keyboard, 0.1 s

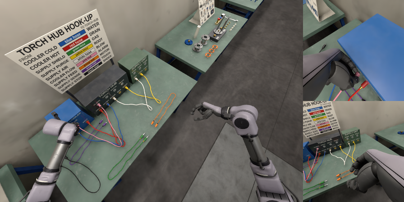R 243 595 197, -63 72 -29, -27 14 95, 23, tips 15 28 124, 22 66 125, 5 66 125, -11 40 66, -27 38 59. L -504 739 176, 20 83 52, 72 -48 50, 7, tips 15 -35 123, 22 -59 125, 5 -55 126, -12 -43 56, -28 -40 51. Base. Head 0 64. Camera 873, 0 90 44, 100 0 0

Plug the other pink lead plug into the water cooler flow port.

L> a1 x7
